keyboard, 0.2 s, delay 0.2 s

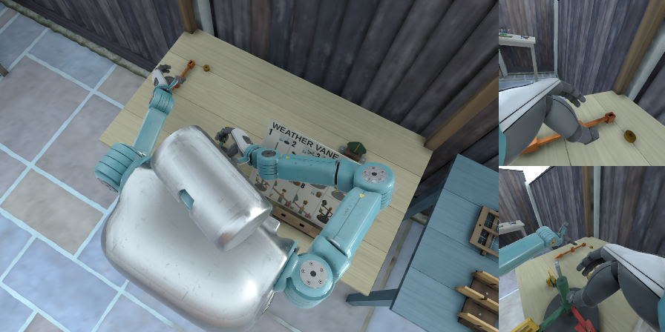R -105 1087 472, -71 70 1, 0 -2 100, 46, tips 15 16 125, 24 77 126, 6 77 125. L -292 1188 814, 46 64 62, 80 0 -59, 60, tips 15 -10 124, 24 -86 126, 6 -86 125. Base. Camera 1266, -1 94 35, 100 1 0

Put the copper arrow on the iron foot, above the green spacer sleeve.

L> f2 w1 q1
